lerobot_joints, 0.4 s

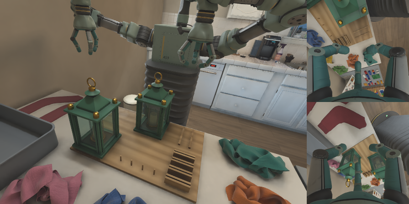R joints 127 69 -100 115 -118 136 62, 368 -370 360, 0 0 -100, -44 90 0, 63, tips 0 -40 147, 34 20 147, -34 19 147. L joints 127 37 -97 119 -92 109 -128, 368 140 380, 0 0 -100, -99 -12 0, 44, tips 0 30 132, 26 -15 132, -26 -15 132. Torso joints 392. Base. Camera 963 185 530, -83 -27 -50, -36 93 9
{"right_j1.pos": 127.2, "right_j2.pos": 69.2, "right_j3.pos": -99.9, "right_j4.pos": 115.3, "right_j5.pos": -117.8, "right_j6.pos": 135.6, "right_j7.pos": 61.8, "right_grip.pos": 44, "right_thumb_x.pos": 0.0, "right_thumb_y.pos": -40.0, "right_thumb_z.pos": 147.0, "right_index_x.pos": 33.8, "right_index_y.pos": 20.0, "right_index_z.pos": 146.9, "right_middle_x.pos": -34.0, "right_middle_y.pos": 19.4, "right_middle_z.pos": 146.7, "left_j1.pos": 127.5, "left_j2.pos": 36.8, "left_j3.pos": -97.2, "left_j4.pos": 118.8, "left_j5.pos": -91.6, "left_j6.pos": 108.6, "left_j7.pos": -127.8, "left_grip.pos": 31, "left_thumb_x.pos": 0.0, "left_thumb_y.pos": 29.8, "left_thumb_z.pos": 132.4, "left_index_x.pos": 26.2, "left_index_y.pos": -15.3, "left_index_z.pos": 132.2, "left_middle_x.pos": -26.0, "left_middle_y.pos": -14.6, "left_middle_z.pos": 132.4, "t1.pos": 392.0, "forward.pos": 0.0, "left.pos": 0.0, "turn_left.pos": 0.0}

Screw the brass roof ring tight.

{"right_j1.pos": 127.2, "right_j2.pos": 69.2, "right_j3.pos": -100.0, "right_j4.pos": 115.3, "right_j5.pos": -117.8, "right_j6.pos": 135.6, "right_j7.pos": 61.7, "right_grip.pos": 45, "right_thumb_x.pos": 0.0, "right_thumb_y.pos": -40.0, "right_thumb_z.pos": 146.9, "right_index_x.pos": 33.9, "right_index_y.pos": 20.2, "right_index_z.pos": 146.9, "right_middle_x.pos": -34.1, "right_middle_y.pos": 19.5, "right_middle_z.pos": 146.7, "left_j1.pos": 132.3, "left_j2.pos": 53.1, "left_j3.pos": -104.4, "left_j4.pos": 120.1, "left_j5.pos": -97.7, "left_j6.pos": 116.7, "left_j7.pos": -121.7, "left_grip.pos": 31, "left_thumb_x.pos": 0.0, "left_thumb_y.pos": 29.7, "left_thumb_z.pos": 133.1, "left_index_x.pos": 26.3, "left_index_y.pos": -15.3, "left_index_z.pos": 132.1, "left_middle_x.pos": -26.2, "left_middle_y.pos": -14.8, "left_middle_z.pos": 132.5, "t1.pos": 392.0, "forward.pos": 0.0, "left.pos": 0.1, "turn_left.pos": 0.0}
